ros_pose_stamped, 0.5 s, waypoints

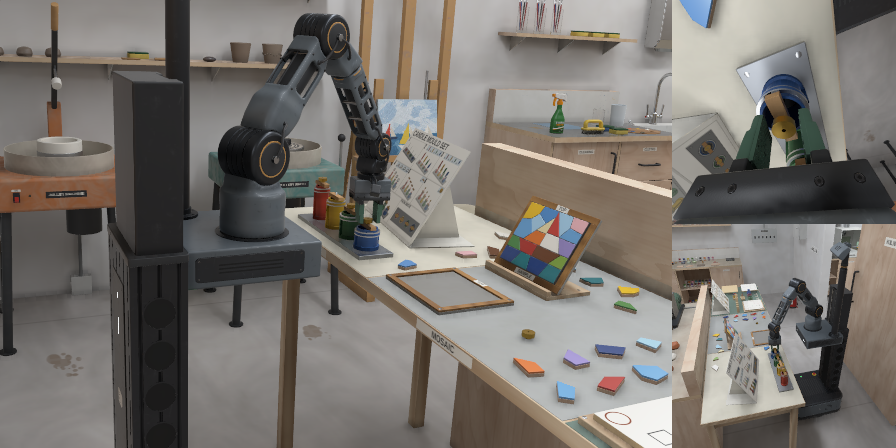R 434 173 944, 0 0 -100, -98 17 0, 34. Base. Camera -442 -1441 1426, 42 87 -27, 90 -42 5
pose: {position: {x: 0.4338, y: 0.1728, z: 0.9440}, orientation: {x: 0.643, y: -0.766, z: -0.001, w: 0.002}}
gripper: {position: 0.0341}
base: {forward: 0.0000, left: 0.0000, turn_left: 0.000}

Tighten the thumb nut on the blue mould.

pose: {position: {x: 0.4338, y: 0.1725, z: 0.9442}, orientation: {x: 0.946, y: -0.325, z: -0.004, w: 0.004}}
base: {forward: -0.0003, left: 0.0000, turn_left: 0.001}
